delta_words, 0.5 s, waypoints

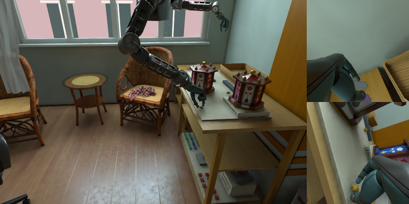R 293 562 1029, 25 82 -51, 90 0 44, 14, tips 15 26 125, 15 67 125, 7 44 74, -10 40 66. L 660 228 1888, 0 100 0, -97 0 -26, 14, tips 15 -26 124, 15 -68 126, 6 -44 74, -10 -40 66. Base. Camera 1375, 0 47 88, 100 0 0

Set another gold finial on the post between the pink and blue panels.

R right 3 down 7 near 4 cw 1 close 5t500506500i500497501m500500500r500500500 L right 0 close 1t500501500i500500500m500500500r500500500 B500500500
